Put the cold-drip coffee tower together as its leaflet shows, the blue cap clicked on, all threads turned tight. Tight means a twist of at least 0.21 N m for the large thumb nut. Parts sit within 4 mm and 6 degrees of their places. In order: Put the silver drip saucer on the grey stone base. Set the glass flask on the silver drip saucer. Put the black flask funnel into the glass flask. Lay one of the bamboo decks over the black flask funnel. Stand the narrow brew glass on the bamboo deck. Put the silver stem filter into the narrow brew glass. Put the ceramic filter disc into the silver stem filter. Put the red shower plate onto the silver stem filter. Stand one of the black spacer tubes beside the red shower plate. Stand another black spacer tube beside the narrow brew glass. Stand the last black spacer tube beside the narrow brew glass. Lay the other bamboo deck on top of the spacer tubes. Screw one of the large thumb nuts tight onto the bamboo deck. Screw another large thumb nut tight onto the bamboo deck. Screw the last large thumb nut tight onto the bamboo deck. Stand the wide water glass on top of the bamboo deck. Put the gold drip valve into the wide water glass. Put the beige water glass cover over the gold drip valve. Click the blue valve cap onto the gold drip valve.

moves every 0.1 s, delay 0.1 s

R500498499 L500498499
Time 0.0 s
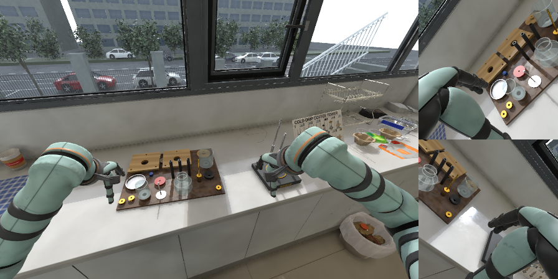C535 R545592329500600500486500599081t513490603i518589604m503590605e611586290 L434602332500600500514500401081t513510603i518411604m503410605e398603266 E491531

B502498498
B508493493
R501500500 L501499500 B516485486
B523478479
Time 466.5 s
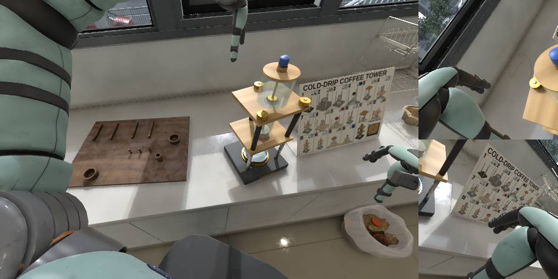C551 R589586287500600500539500592081t513490603i518589604m503590605e633546213 L516541349504600500476501403081t513510603i520414605m505411606e439518323 E522545

L469499503e478506496
L481499502500498500500
L491499501
L497499499500499501500
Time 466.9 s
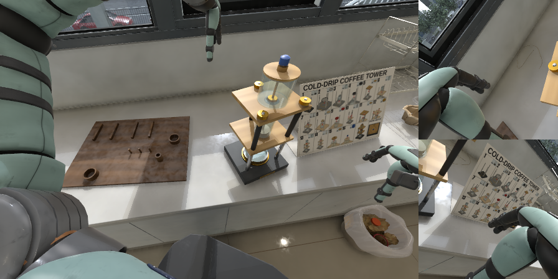C551 R589585287500600500539500592081t513490603i518589604m503590605e634546213 L505541351504600500481501402081t513511603i520414605m505411606e427519321 E522545

hold
hold
hold
hold
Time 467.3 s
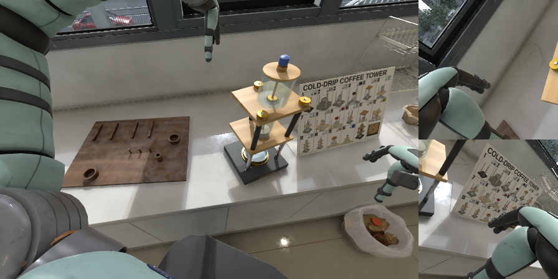C551 R589586287500600500539500592081t513490603i518589604m503590605e633546213 L505541351503600500482500402081t513511603i520414605m505411606e427519320 E522545

hold
hold
hold
hold
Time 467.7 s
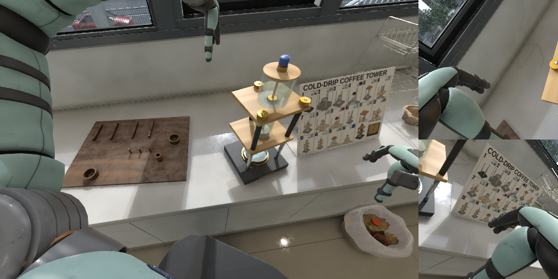C551 R589586287500600500539500592081t513490603i518589604m503590605e633546213 L505541351503600500482500402081t513511603i520414605m505411606e427519320 E522545

hold
hold
hold
hold
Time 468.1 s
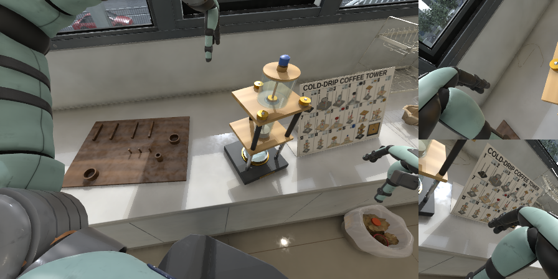C551 R589586287500600500539500592081t513490603i518589604m503590605e633546213 L505541351503600500482500402081t513511603i520414605m505411606e427519320 E522545

done
